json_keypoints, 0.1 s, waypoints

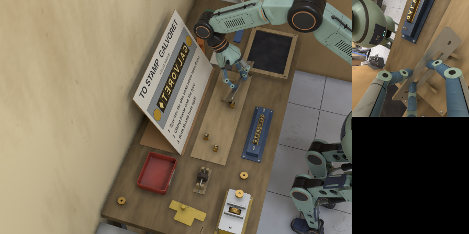R 436 83 83, -62 -2 -78, 78 3 -62, 39, tips 0 -3 143, 35 24 150, -29 23 150. Base. Camera 90 1174 1422, 29 -50 -81, -88 -48 -2
{"arm": {"points": [510.9, 85.5, 176.7, 413.0, 82.1, 101.3, 459.2, 83.8, 64.4], "thumb": [0.0, -3.0, 142.7], "index": [34.7, 24.4, 149.6], "middle": [-29.1, 23.1, 150.2]}, "base": [0.0, 0.0, 0.000]}

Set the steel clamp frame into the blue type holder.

{"arm": {"points": [535.8, 81.4, 172.1, 438.7, 80.5, 96.0, 483.4, 81.1, 60.4], "thumb": [0.0, 9.9, 134.5], "index": [34.9, 14.3, 148.9], "middle": [-29.2, 11.2, 148.9]}}
